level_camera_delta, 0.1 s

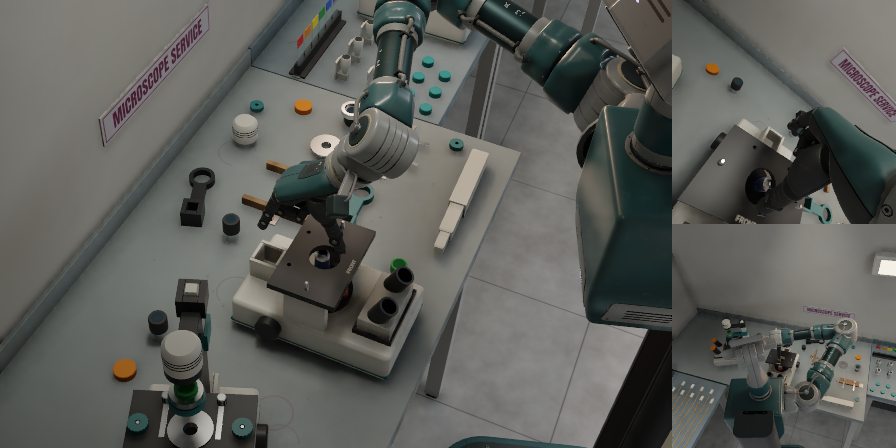R 1 1022 920, 3 100 -2, -93 3 37, 72, tips 15 -12 123, 15 106 124, 6 43 76, -10 40 67, -21 39 63. Base. Camera 1186, 4 73 68, 100 -5 0

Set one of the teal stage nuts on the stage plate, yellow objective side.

R500499501500500500494t500504501i500490502m500500498r500500499l500500497 B500500500
